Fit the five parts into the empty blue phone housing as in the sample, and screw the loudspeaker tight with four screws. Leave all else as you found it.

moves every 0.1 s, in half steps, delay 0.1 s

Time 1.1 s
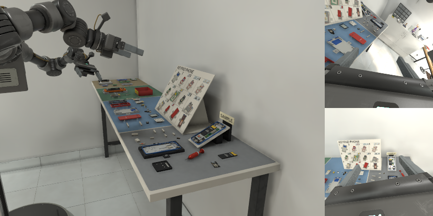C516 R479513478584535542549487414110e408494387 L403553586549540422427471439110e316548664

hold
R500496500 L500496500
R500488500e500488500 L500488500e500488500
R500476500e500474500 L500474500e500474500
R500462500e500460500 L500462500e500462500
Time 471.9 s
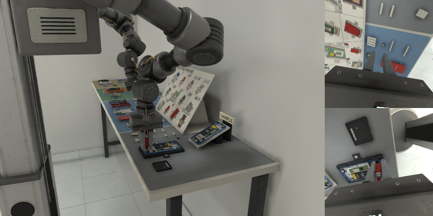C516 R488596450500600500415500448015e531500416 L480574535532594515410535475022e450479584

R500500500500370500500e501498503
R500498500500368500500e499504497
R500500500500368500500e501506494
R500498500500368500500e500500500
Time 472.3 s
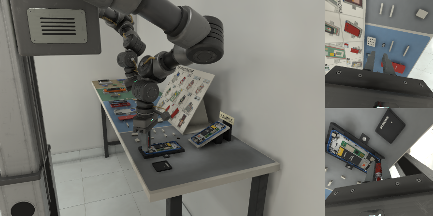C516 R488596450500600500487500401015e531500417 L480574535532594515410535475022e450479584

R500500500500368500500e499500502
R500500500500368500500e499504497
R500500500500370500500e499498502
R500500500500370500500e498502499
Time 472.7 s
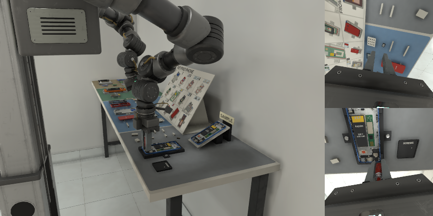C516 R488597450500600500569500427015e531500417 L480574535532594515410535475022e451479584

R500498500500368500500e501496503
R498500499500368500500e501502498
R498500499500378500500e501498503
R500500500500420500500
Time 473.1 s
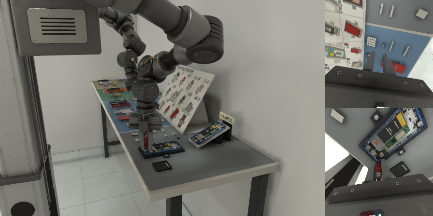C516 R488596450500600500600500506015e531500417 L480574535532594515410535474022e451479584

R500500500500464500500
R500502500500494500500
R500506500500510500500
R500504500500550500500
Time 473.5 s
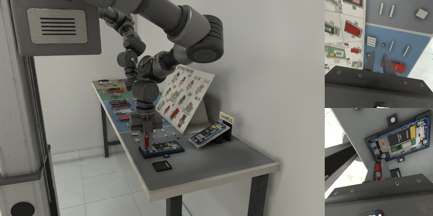C516 R488597450500600500598500520015e531500417 L480574535532594515410535475022e451479584

R500502500500594500500
R501502498500624500500e497524482
R501502498501632498500
R501502498501632498500e496524483
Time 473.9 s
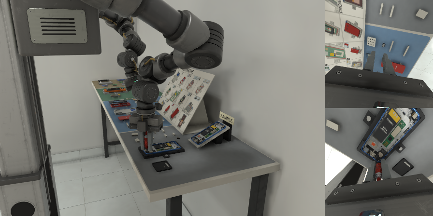C516 R488597450500600500586500450015e531504414 L480574535532594515410535475022e451479584

R498502499500632500500e498512492
R500502500502630501500e499506494
R500502500500630500500e500500500
R500502500500632500500e501498503
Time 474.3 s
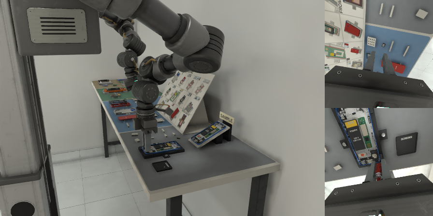C516 R488597450500600500515500401015e530506413 L480574535532594515410535475022e450479584

R501502498500632500500e501496503
R500502500502632501500e501500498
R500502500500632500500e499504497
R500502500500632500500e497504501
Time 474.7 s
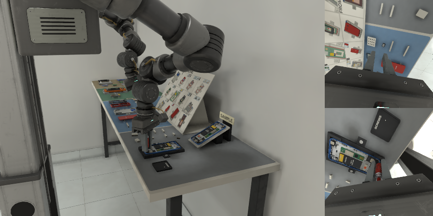C516 R488597450500600500432500427015e530506413 L480574535532594515410535475022e451480584

R500502500500630500500e500500500
R500502500503632499500e501500498
R500502500500632500500e499502497
R500502500500630500500
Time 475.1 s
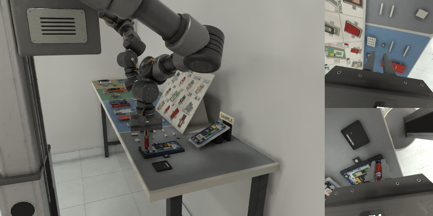C516 R488597450500600500400500507015e530506413 L480574535532594515410535475022e450479584

R500502500500622500500e495522485
R498502499503582499500
hold
R500502500500506500500
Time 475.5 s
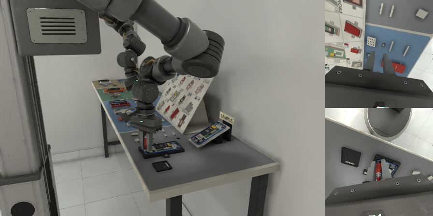C516 R488597450500600500420500561015e530509411 L480574535532594515410535475022e450479584

hold
hold
R500498500e502492504
R500496500500490500500e507478511
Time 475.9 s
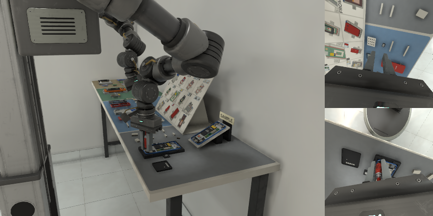C516 R488597450500600500421500561015e530508411 L480574535532594515410535475022e450479584

R500496500500450500500e510464522
R500496500500404500500
R500498500500376500500
R500498500499370502500
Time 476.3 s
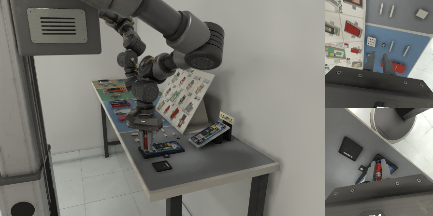C516 R488597450500600500401500513015e531502415 L480574536532594515410535474022e450479584

R501500498500368500500e502478515
R501500498500370500500e500496504
R500500500500370500500e499500502
R500500500498368499500e498504499
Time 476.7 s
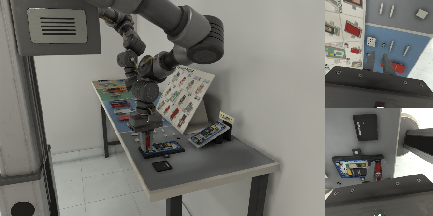C516 R488597450500600500428500431015e531500417 L480574535532594515410535475022e451480584

R500500500500368500500e498498503
R500500500500368500500e500500500
R500498500500370500500e501496503
R500498500500370500500e499504497
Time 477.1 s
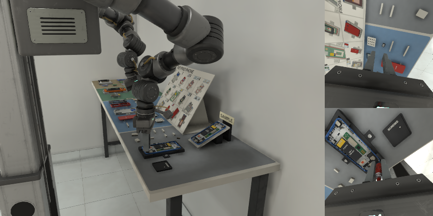C516 R488597450500600500509500400015e531500417 L480574535532594515410535475022e451480584

R500500500500368500500
R500500500500370500500e499504497
R500500500500370500500e500500500
R498500499500370500500e498508496
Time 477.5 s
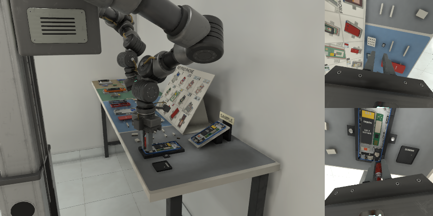C516 R488597450500600500583500444015e531500417 L480574535532594515410535474022e450480584

R500500500500368500500
R498500499500376500500e500504496
R500498500500418500500
R498500499
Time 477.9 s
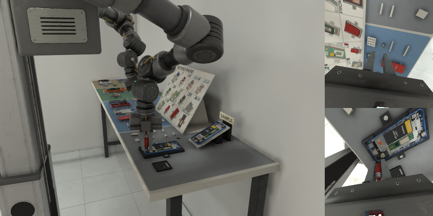C516 R488597450500600500598500519015e531500417 L480574535532594515410535475022e450479584

R500502500
R500506500500510500500
R500504500500550500500
R500502500500594500500e498522485
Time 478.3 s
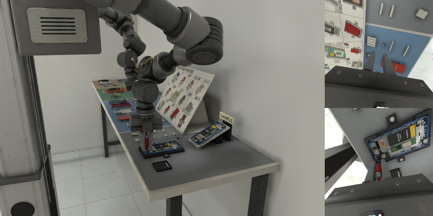C516 R488597450500600500599500510015e531501416 L480574535532594515410535475022e450479584

R501502498502622501500
R501502498501630498500e498526480
R501502498500632500500e497512493
R501504498500632500500e497508498
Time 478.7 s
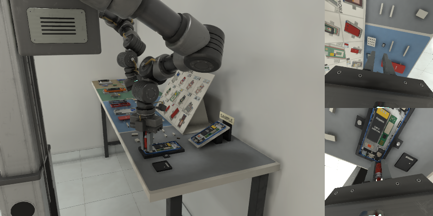C516 R488597450500600500573500432015e530506413 L480574535532594515410535475022e450480584

R500504500500632500500e500500500
R500502500500632500500e498504499
R501502498500632500500e501496503
R501502498500632500500e499504497
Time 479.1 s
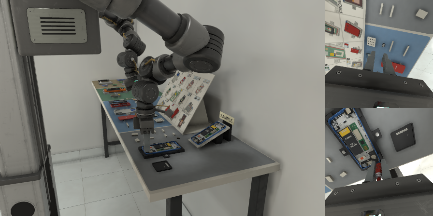C516 R488597450500600500492500400015e530506413 L480574535532594515410535475022e450480584

R501502498500630500500e499498502
R500502500500632500500e498506496
R500502500500632500500e502498501
R500502500500632500500e499506497
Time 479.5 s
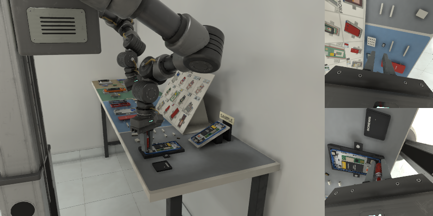C516 R488597450500600500418500443015e530506413 L480574535532594515410535474022e450480584

R500502500500630500500e502498501
R500502500500630500500e499508494
R500502500501632498500e498510492
R498502499501624498500e496518488
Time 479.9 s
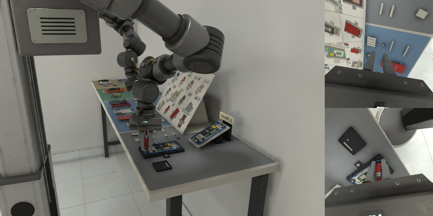C516 R488597450500600499404500528015e530507412 L480574535532594515410535475022e450480584

R498502499502582501500
hold
hold
R500502500500500500500
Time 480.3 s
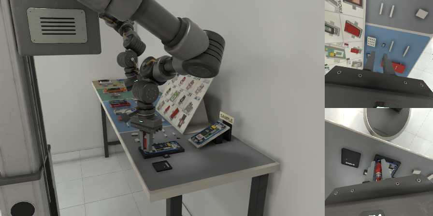C516 R488597450499600500421499561015e530509411 L480574535532594515410535475022e450480584

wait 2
R500498500
R500496500500490500500
R500496500500448500500
R500496500500404500500e506472520
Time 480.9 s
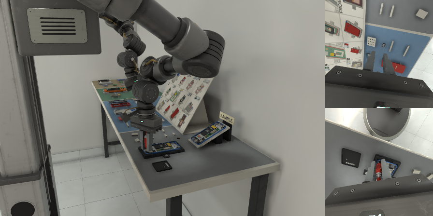C516 R488597450500600500418500557015e530508411 L480574535532594515410535475022e450480584

R500498500500378500500
R500498500498370499500
R501500498498368499500e503464525
R500500500500368500500e501476517
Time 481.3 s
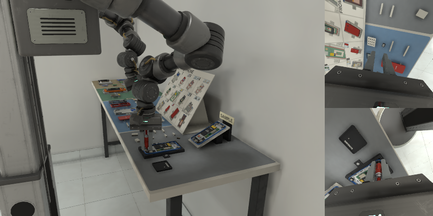C516 R488596450500600500402500479015e531501416 L480574535532594515410535475022e451480584

R500500500500370500500e502486508
R500500500500370500500e501502498
R500498500500370500500
R500500500500370500500e499504497
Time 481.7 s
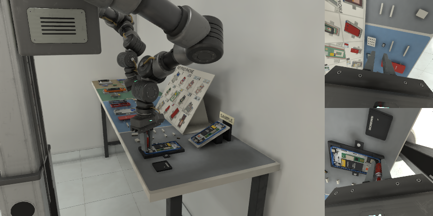C516 R488597450500600500455500411015e531499417 L480574535532594515410535475022e450480584

R500500500500370500500e500500500
R500500500500368500500e499508494
R500498500500368500500
R500500500500368500500e498502499
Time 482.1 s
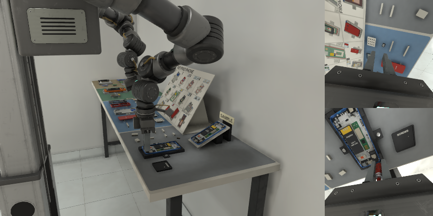C516 R488596450500600500541500409015e531499417 L480574535532594515410535475022e450480584

R500500500500370500500e499504497
R498500499500370500500e501506494
R500498500500368500500e500500500
R500500500500376500500e500500500
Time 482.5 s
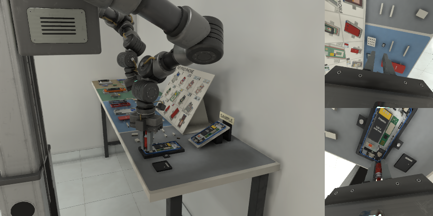C516 R488596450500600500597500474015e531500417 L480574535532594515410535474022e450480584

R500500500500416500500
hold
R500502500
R500506500500510500500
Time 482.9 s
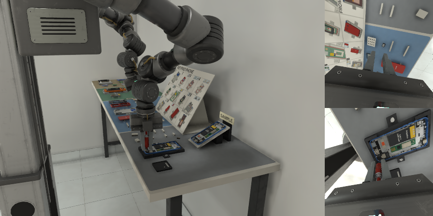C516 R488597450500600500598500522015e531500417 L480574535532594515410535474022e450480584

R501504498500550500500
R501502498500594500500
R499502497500622500500e496526483
R500502500500630500500
